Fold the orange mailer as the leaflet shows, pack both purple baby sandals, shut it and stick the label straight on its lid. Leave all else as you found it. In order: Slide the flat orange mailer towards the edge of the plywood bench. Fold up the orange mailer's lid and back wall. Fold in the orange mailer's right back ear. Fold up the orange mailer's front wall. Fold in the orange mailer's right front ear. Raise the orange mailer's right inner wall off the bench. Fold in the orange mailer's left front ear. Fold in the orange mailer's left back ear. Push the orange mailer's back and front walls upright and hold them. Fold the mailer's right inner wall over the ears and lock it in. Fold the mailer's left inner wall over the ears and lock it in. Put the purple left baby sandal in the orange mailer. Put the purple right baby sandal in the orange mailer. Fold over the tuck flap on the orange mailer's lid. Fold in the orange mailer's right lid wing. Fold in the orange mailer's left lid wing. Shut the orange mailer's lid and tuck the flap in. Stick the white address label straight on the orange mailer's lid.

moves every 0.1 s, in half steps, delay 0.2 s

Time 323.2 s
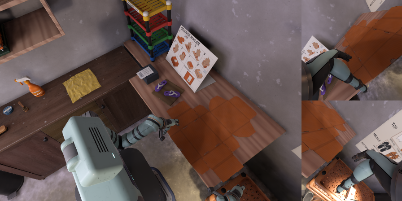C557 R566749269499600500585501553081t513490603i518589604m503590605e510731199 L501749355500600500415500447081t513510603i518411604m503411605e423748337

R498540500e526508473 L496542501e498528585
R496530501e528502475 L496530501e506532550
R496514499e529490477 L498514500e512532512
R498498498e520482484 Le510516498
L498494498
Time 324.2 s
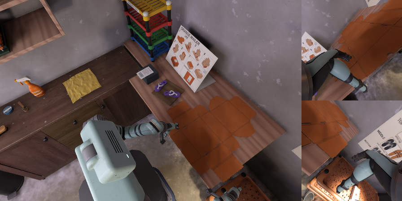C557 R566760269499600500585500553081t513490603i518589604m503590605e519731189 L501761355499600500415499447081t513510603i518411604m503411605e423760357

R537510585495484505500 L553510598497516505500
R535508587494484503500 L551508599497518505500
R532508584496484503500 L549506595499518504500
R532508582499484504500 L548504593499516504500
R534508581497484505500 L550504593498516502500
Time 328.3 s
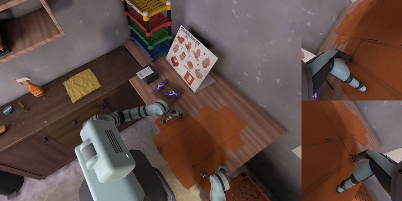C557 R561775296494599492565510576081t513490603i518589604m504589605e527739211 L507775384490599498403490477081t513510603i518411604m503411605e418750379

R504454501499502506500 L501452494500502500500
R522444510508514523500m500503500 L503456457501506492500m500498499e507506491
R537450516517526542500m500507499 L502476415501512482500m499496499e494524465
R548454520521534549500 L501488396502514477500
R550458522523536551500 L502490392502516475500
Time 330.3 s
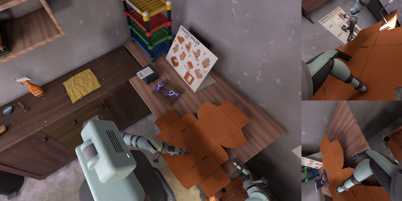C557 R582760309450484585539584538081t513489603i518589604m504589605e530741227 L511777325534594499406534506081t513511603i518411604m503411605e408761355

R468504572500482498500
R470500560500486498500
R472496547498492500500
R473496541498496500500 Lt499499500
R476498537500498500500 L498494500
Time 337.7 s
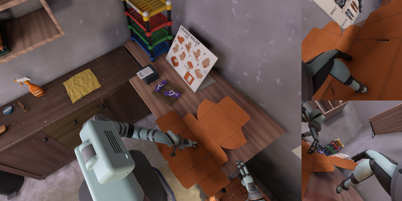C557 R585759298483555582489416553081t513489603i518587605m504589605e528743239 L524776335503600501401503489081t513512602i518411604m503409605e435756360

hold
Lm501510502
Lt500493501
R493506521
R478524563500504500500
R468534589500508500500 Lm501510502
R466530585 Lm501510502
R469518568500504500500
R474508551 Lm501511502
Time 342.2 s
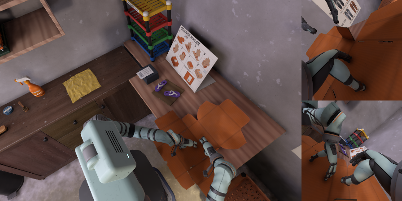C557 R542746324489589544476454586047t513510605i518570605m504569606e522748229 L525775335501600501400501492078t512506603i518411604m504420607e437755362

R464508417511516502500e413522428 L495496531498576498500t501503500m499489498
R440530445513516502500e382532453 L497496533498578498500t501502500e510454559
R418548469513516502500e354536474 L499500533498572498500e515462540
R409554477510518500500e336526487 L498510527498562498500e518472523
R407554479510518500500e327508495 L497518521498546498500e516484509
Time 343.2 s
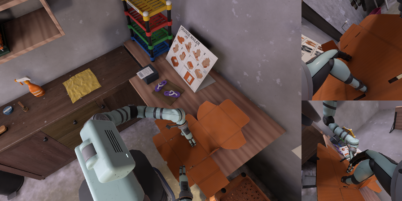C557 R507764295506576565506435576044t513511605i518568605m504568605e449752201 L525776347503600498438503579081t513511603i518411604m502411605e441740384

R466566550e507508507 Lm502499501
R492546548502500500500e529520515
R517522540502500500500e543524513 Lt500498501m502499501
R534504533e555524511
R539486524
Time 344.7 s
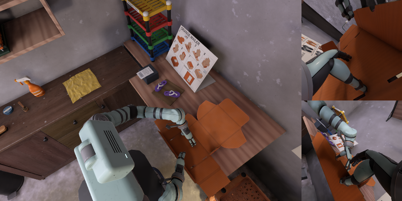C557 R514759315522581555531441575049t515507605i518568605m504568605e453760223 L525776348503600498438504578081t513511603i518411604m503409606e441740384

R543514517496512501500t495508499e540508511 Lm503502501
R513506506498504500500e527504489 Lm503503501
R469488487504492497500e525498443
R445478477507484495500e527492418 Lm501504501
R461484484e517492444 Lt500497500m501505501
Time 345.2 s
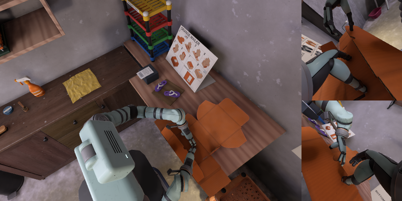C557 R526760320526584548541446573043t512512604i518568605m504568605e465763229 L525776347503600498438503578081t513511603i518411604m505408605e441740384

Rt500501500e507496481 L496520501m500505501
R496500503500498502500t501500500
Rt501499500 Lt501495501m500506502
Rt502499501 Lt501494502
Rt502499501 Lt501493502m500507502
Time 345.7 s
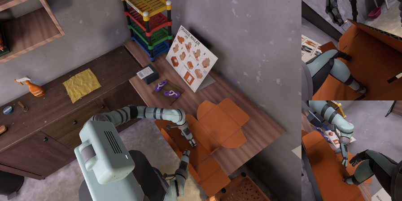C557 R519757317524582552535443574041t510514604i518568605m504568605e468762218 L525776347503600498438503579081t512512602i518411604m505408604e442740384

Rt501499501 Lt501492502m499508502
R500496488502494500500t501494500i500504500m500505500 Lt501491502m499508502
R496490466506486497500t501487500i500510500m500511500 Lm499509502
R491492447511474496500t500479499i500515500m500516500 Lt502491502
R487502433517460495500t500475495i500516499m500518500 Lt502492502m499511503
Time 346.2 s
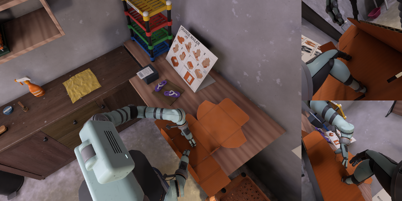C557 R518757315523581554532442575048t513509605i518570605m504570606e472760211 L525776347502600499439503579081t512511603i518411604m504407604e442740384

R499514421515464495500t500483496i500511499 Lt502493501
R522524413508482499500t500496499i500506499 Lt502494501m499512503
R525524433t499503501 Lt502495500m499512502
R513512469 Lm499513502
hold
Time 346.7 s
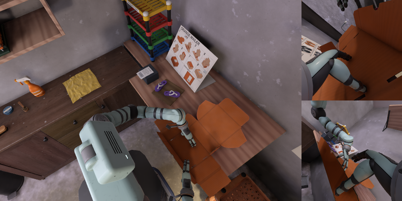C557 R518759297511574566512433573081t513485602i518588605m504589606e494739181 L525776347503600498439503579081t512510603i518411604m504408605e442740384

Lt502494501m499513502
hold
Lt502494502m499514503
hold
Lm499515503
hold
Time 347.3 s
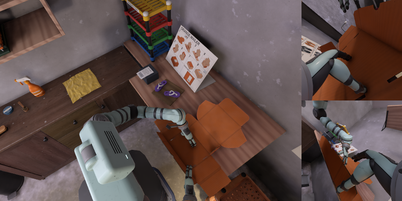C557 R519760293511574566512433573081t513489603i518589604m504590606e497733177 L525776347503600498439503579081t512512602i518411604m504409605e442740384

hold
R500502502 Lm499515502
R504510501500496500500
R510518500500494500500
R532514507
R550504520500494502500
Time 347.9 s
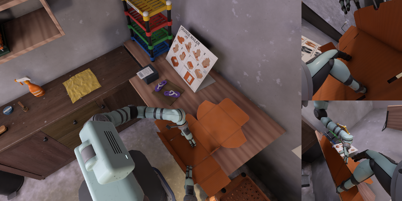C557 R520762293510574566511433573081t513489603i518589604m504590606e499732177 L525776347503600498439504579081t512512602i518411604m503409605e442740384

R552498534502482502500 Lt503493502m499516502
R550498542504470499500
R543496548504462499500 Lt503494501
R527496554504456501500
R508496559502456502500 Lt503493501
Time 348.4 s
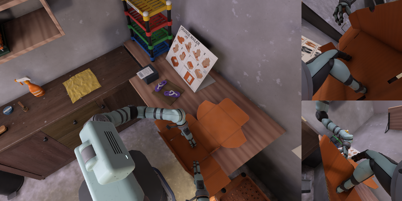C557 R532763302496572570496430571081t513488603i518589604m504590606e534712192 L525776347503600498439504579081t513512602i518411604m503410605e441740384

R492496562502456500500t499502501
R476498559502460500500
R462500553500462502500
R455502544500466500500
R449502535500468500500t500502501 Lm500516502
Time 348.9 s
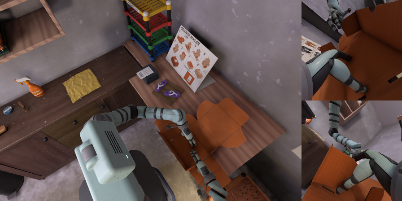C557 R529763316469569565470428563081t512489603i518589604m504590606e549706218 L525776347503600498439503579081t513511602i518411604m503410605e442740384

R444502526500468500500
R442502516500470500500
R440502504500472500500t501502501
R442502496500476500500 Lt501494502m499517502
R465500496500486500500
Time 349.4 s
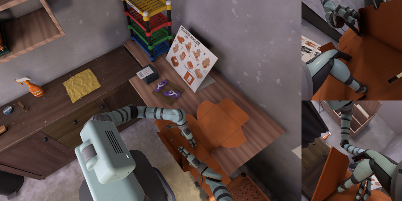C557 R513765321451569553453428551081t512490603i518589604m504590606e551706232 L525776347503600498439503579081t513511602i518411604m504410605e442740384

R487498498
Rt505502501
R498500502498500502500t506502501
Rt507502501 Lt501493501
Lm499514502
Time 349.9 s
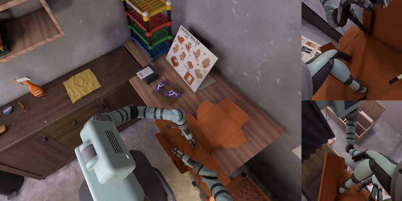C557 R508765320448570550449428548081t509490603i518589604m504590606e552705234 L525776347503600498439504579081t513512602i518411604m504412605e441740384

Rt508501501
hold
Rt509502501
R498494502t506504502i500498501m500498500
R501460504t503509502i500492501m500492500
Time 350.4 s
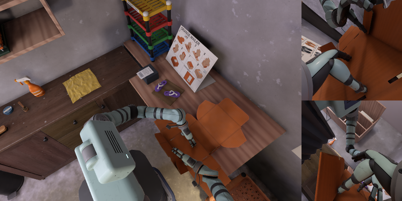C557 R509765320448570549449429548081t510489603i518589604m504590606e552705234 L525776347503600498439504579081t513511602i518411604m504411605e441740384

R505420507t501512502i500488501m500488500
R509400507t499511500i500488500m500489499
R513400504500502502500t499510500i500496500m500490500 Lm499514502
R530436473505510503500i500496500m500495500
R548478435509522505500t500499499i500498500m500499500
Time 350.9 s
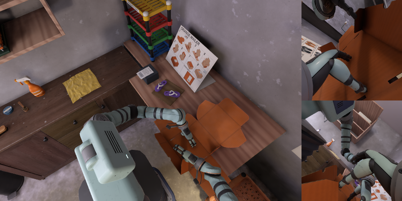C557 R510748321448570550450428548062t513502606i518576605m504578605e553695232 L525776347503600498439504579081t513511602i518411604m503411605e441740384

R559498415509526505500t500508500i500487499m500494499
R560502411509526505500t500501500i500499500m500499500e469492402 Lt500495501
R558502413509528507500t501512499i500494500m500495500e465488413
R559502415509528507500t500497499i500505500m500502500 Lm499511502
R559506415509526505500 Lm499510502
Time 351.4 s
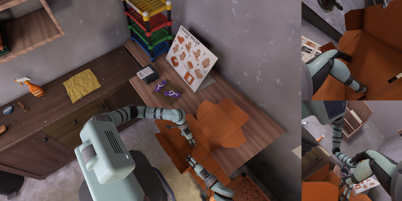C557 R526742300460563566465422553049t513509605i518570606m504572605e547688204 L525776347503600498439504579081t513511602i518411604m503413605e441740384

R555514418509526505500
R550536427509526505500 L496522503m499509502
R544560438507524505500
R541572442507522505500 Lm500508502
R539576443507522503500
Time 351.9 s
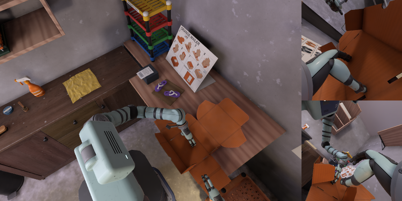C557 R540748280474556578480417552055t513506604i518573605m504573605e539688191 L525776347503600498439504579081t512511602i518411604m503413605e441740384

R539578443507524503500 Lm500507502
R536578449507522503500e493560509
R526588471502514502500 Lm499506502
R513594496
R505564505 Lm499505502
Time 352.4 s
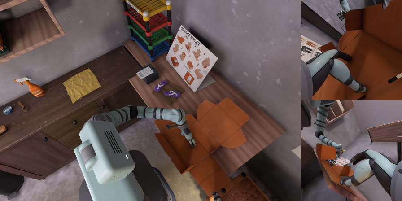C557 R551772265489550586493413549055t513506604i518573605m504573605e536707192 L525776347503600498439504579081t513511602i518411604m503413605e441740384

R501524506
Lm499504502
Lt501495501
R499498504 Lm499504502
Lm499503502
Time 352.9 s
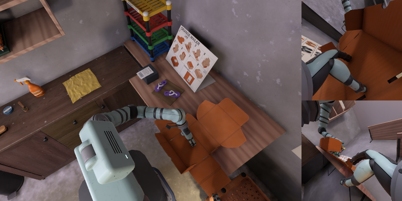C557 R552780265489550586494413550055t513506604i518573605m504573605e536715196 L525776347503600498439504579081t513510602i518411604m503412605e441740384

hold
hold
Lm499502502
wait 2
R489500520 Lm499501501
R474500547
R467496556
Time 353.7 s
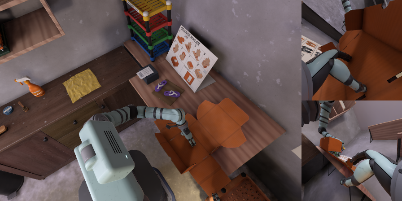C557 R551780266489550586494414550055t513506604i518573605m504573605e536714196 L525776347503600498439504579081t513510602i518411604m503412606e441740384

R470490552 Lm499500501
R484464535500498500500
R503430516498494500500e516440487 Lm499500501
R517412517494490501500 Lm499499501
R528410532492486499500
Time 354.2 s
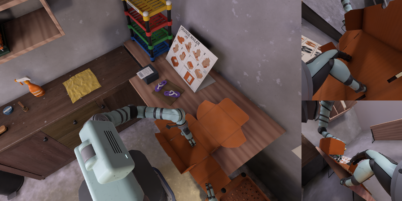C557 R545775277488551586493414550055t513506604i518573605m504573605e537713196 L525776347503600498439503579081t513510602i518411604m503412606e441740384

R520412543489484498500
R504414550487484498500
R487420555485484496500 Lm499498501
R472426562483484495500t500502500
R463436567481486495500
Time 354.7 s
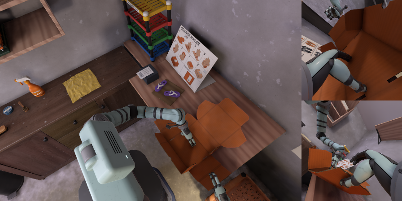C557 R548752287479559578485419557057t513504604i518573605m504573605e542694196 L525776347503600498439503579081t513510602i518411604m504412605e441740384

R457446572481490493500t500503500
R456460574483496493500t500503501e518470533 Lm499497500
R457472572485498494500e521480541
R481488534t500503501e509492519
R513502482504500501500e494504489
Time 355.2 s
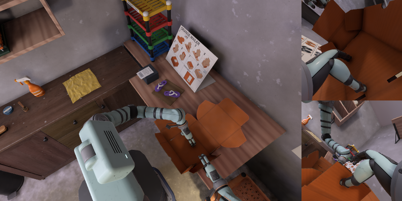C557 R536738305476573564475432568056t513504604i518573605m504574605e546682202 L525776347503600498439503579081t513509602i518411604m504411605e441740384

R535516445513502506500t500503500e484512468
R543534428517502507500e484522468 Lm498497501
R549534421519506507500
R555526416517510505500
R556512413515510504500t500499499 L495502493500494502500
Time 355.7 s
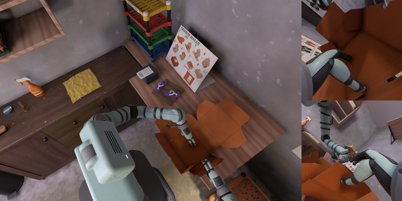C557 R544743294475566571479425562053t513508605i518573605m504574605e543685198 L525776347503600498439503579081t513509602i518411604m504411605e441740384

R556498411511510504500t500498499 L490474488503490504500
R537484441487506496500 L488440488503488504500
R508476485455500485500 L481416497502490502500t500502501m501502500
R491472510436496482500t500499500 L475406508502492502500t499503500m501502499
R491472516432496481500 L471400521500494500500t499503500m501502499
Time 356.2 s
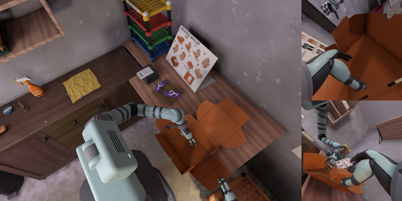C557 R556743277480567571482426565054t513506604i518573605m504574605e538683190 L524768345501600500434500575081t514506603i518411604m502408606e441738387

R495474517434498481500 L454418526490488490500t500503499e451480535
R499476516434498481500 L426446529481478473500t500502500e383524518
R493478528440498482500e522434559 L402470531473470460500e328554493
R483482541453498484500e528436578 L390484531468466453500e296564456
R472488562470498491500 L383490530467464451500e282558413
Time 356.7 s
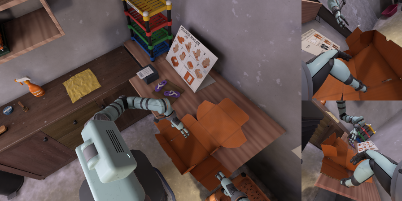C557 R555738279494598518471481594055t513505604i518573605m504574605e537665193 L510747351515599493425516564081t513511603i518411604m503410605e429732396

R461496582487498496500 L383492530469464450500e288540374
R457504591498496498500 L402508521475468458500e326524357
R457506593502496500500 L426530508481472469500
R459508594502496502500 L460558489488482480500
R459510594502496502500 L489584473497492492500
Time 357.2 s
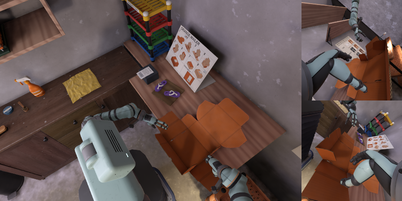C557 R545737299500600499467501594055t513505604i518573605m504574605e544653216 L483746357558579479427562530081t513510603i518411604m503410605e376744371

R459520592500496500500 L502568473
R460536588500496500500 L500528488
R462546577500496500500
R469548566 L496498499
R479550542502498500500 L497498496500500500500
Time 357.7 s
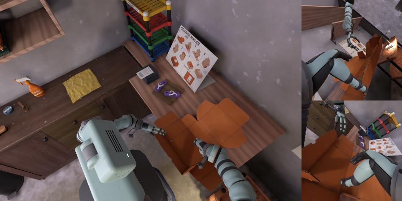C557 R535744324500600498463502593055t513505604i518573605m504574605e547652245 L481760353564574480430567523081t513510603i518411604m503410605e367747351

R491552516
R498554500
R499556496
R500554498
R500554498
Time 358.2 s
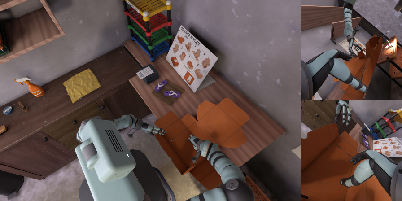C557 R531759331501600498462502592055t513505604i518573605m504574605e548662260 L481760353564574480429567523081t513510603i518411604m503410605e367747351

R498554498
R498552498
R500544498
R500536498
R498522498
